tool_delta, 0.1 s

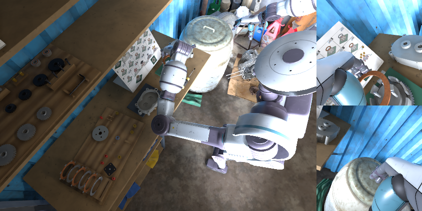R 566 1033 1074, 1 100 0, -68 0 73, 119, tips 21 -14 152, 30 130 154, 6 130 155. L 29 1042 845, -5 100 -4, 58 -1 -82, 103, tips 22 4 154, 33 -118 155, 9 -122 155. Base. Camera 1185, -5 90 43, 100 5 0

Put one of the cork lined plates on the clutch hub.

R500500500500500500500t500500500 L515492533499497507485t501492501i500507501m500502500 B500500500
